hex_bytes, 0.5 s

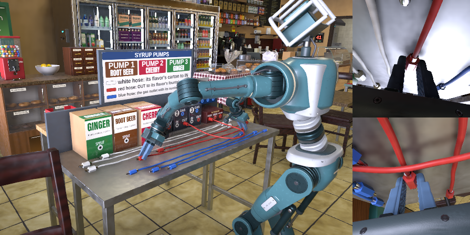R 418 508 1604, 45 82 35, -61 0 79, 18. L -142 509 1159, -45 83 -34, 62 2 -78, 18. Base. Camera 1326, 0 27 96, 100 -2 0

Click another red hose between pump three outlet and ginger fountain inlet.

6D88055E97E68017DBFEE6D47F65EA8107F6809FEE800800800
